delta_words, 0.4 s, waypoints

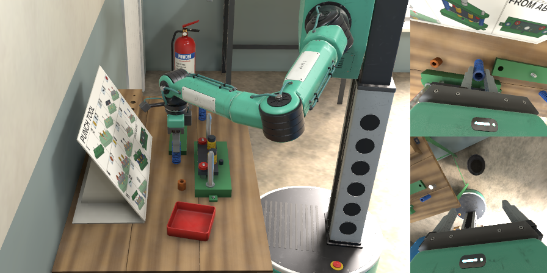R 36 626 2007, 0 100 0, 14 0 99, 110. L -70 893 1364, 0 100 0, -3 0 100, 25. Base. Camera 962, 1 53 85, 100 -2 0

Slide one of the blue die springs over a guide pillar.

R right 1 L right 56 up 107 near 79 tipaway 0 close 25 B500500500
